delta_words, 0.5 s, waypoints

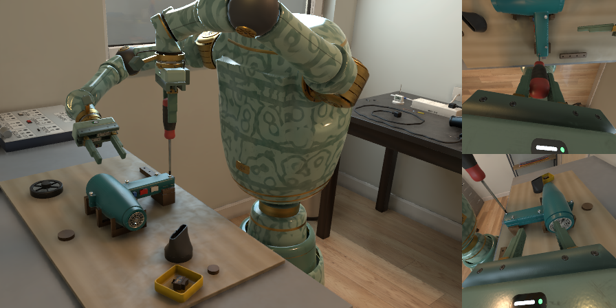R -294 466 1116, 56 42 -71, -78 -1 -62, 56. L -135 342 1088, 0 100 -2, -36 1 93, 29. Base. Camera 586, 1 37 93, 100 -4 0

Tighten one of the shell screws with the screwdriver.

R right 0 L down 5 near 1 cw 69 tipright 1 close 28 B500500500
